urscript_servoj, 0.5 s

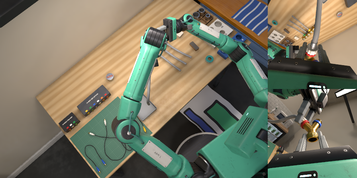R joints 75 24 -48 77 -25 47 -130, 686 -4 1338, -4 94 34, 48 -29 83, 33. L joints 127 20 -91 74 -71 92 -166, 640 51 1346, 33 -15 -93, 66 74 12, 34. Torso joints 616. Camera 150 370 2332, 35 -12 -93, -57 -82 -11
servoj([1.3047, 0.4162, -0.8321, 1.3455, -0.4292, 0.8225, -2.2617]) # right
rq_move(179) # right
servoj([2.2182, 0.3553, -1.5843, 1.2998, -1.2348, 1.6090, -2.8933]) # left
rq_move(177) # left
set_torso([0.616])

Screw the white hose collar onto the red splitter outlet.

servoj([1.3032, 0.4176, -0.8339, 1.3491, -0.4293, 0.8140, -2.2572]) # right
rq_move(255) # right
servoj([2.4186, 0.2127, -1.8746, 1.6125, -1.7947, 1.6333, -2.7706]) # left
rq_move(189) # left
